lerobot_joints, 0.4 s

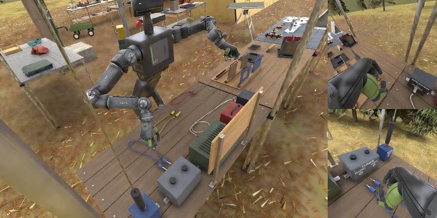R joints 12 69 -26 118 24 -78 116, 457 -419 115, 37 16 -92, 38 -92 -1, 10, tips 18 29 106, 18 64 108, 6 43 74, -10 40 66, -22 39 60. L joints 100 78 -97 132 48 -85 126, 457 335 269, 40 -24 -88, -51 -86 0, 10, tips 17 -29 106, 17 -65 108, 6 -44 74, -10 -40 66, -22 -40 59. Torso joints 441. Base. Camera 922 -740 827, -58 49 -65, 71 69 -11
{"right_j1.pos": 12.2, "right_j2.pos": 69.3, "right_j3.pos": -26.3, "right_j4.pos": 118.0, "right_j5.pos": 24.3, "right_j6.pos": -78.4, "right_j7.pos": 115.9, "right_grip.pos": 10, "right_thumb_x.pos": 17.6, "right_thumb_y.pos": 29.4, "right_thumb_z.pos": 106.3, "right_index_x.pos": 17.8, "right_index_y.pos": 64.4, "right_index_z.pos": 107.9, "right_middle_x.pos": 6.4, "right_middle_y.pos": 43.5, "right_middle_z.pos": 74.1, "right_ring_x.pos": -9.9, "right_ring_y.pos": 40.2, "right_ring_z.pos": 66.4, "right_little_x.pos": -21.7, "right_little_y.pos": 38.6, "right_little_z.pos": 59.7, "left_j1.pos": 99.8, "left_j2.pos": 77.7, "left_j3.pos": -97.3, "left_j4.pos": 132.2, "left_j5.pos": 48.4, "left_j6.pos": -84.5, "left_j7.pos": 125.6, "left_grip.pos": 11, "left_thumb_x.pos": 17.3, "left_thumb_y.pos": -29.0, "left_thumb_z.pos": 106.2, "left_index_x.pos": 17.4, "left_index_y.pos": -65.2, "left_index_z.pos": 108.1, "left_middle_x.pos": 6.0, "left_middle_y.pos": -43.5, "left_middle_z.pos": 73.9, "left_ring_x.pos": -10.0, "left_ring_y.pos": -40.4, "left_ring_z.pos": 66.3, "left_little_x.pos": -21.7, "left_little_y.pos": -39.5, "left_little_z.pos": 59.1, "t1.pos": 441.4, "forward.pos": 0.0, "left.pos": 0.0, "turn_left.pos": 0.0}

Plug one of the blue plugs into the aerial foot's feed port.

{"right_j1.pos": 10.4, "right_j2.pos": 56.3, "right_j3.pos": -29.5, "right_j4.pos": 107.0, "right_j5.pos": 8.4, "right_j6.pos": -79.0, "right_j7.pos": 126.7, "right_grip.pos": 10, "right_thumb_x.pos": 17.2, "right_thumb_y.pos": 29.0, "right_thumb_z.pos": 106.8, "right_index_x.pos": 17.8, "right_index_y.pos": 64.6, "right_index_z.pos": 108.0, "right_middle_x.pos": 6.8, "right_middle_y.pos": 43.5, "right_middle_z.pos": 74.2, "right_ring_x.pos": -10.1, "right_ring_y.pos": 40.3, "right_ring_z.pos": 66.8, "right_little_x.pos": -21.5, "right_little_y.pos": 38.6, "right_little_z.pos": 60.1, "left_j1.pos": 99.8, "left_j2.pos": 77.7, "left_j3.pos": -97.3, "left_j4.pos": 132.2, "left_j5.pos": 48.4, "left_j6.pos": -84.5, "left_j7.pos": 125.6, "left_grip.pos": 11, "left_thumb_x.pos": 17.3, "left_thumb_y.pos": -28.3, "left_thumb_z.pos": 106.9, "left_index_x.pos": 17.1, "left_index_y.pos": -64.9, "left_index_z.pos": 107.7, "left_middle_x.pos": 5.7, "left_middle_y.pos": -43.6, "left_middle_z.pos": 74.7, "left_ring_x.pos": -10.0, "left_ring_y.pos": -40.4, "left_ring_z.pos": 66.4, "left_little_x.pos": -21.2, "left_little_y.pos": -39.4, "left_little_z.pos": 58.3, "t1.pos": 441.5, "forward.pos": -0.1, "left.pos": -0.1, "turn_left.pos": 0.0}
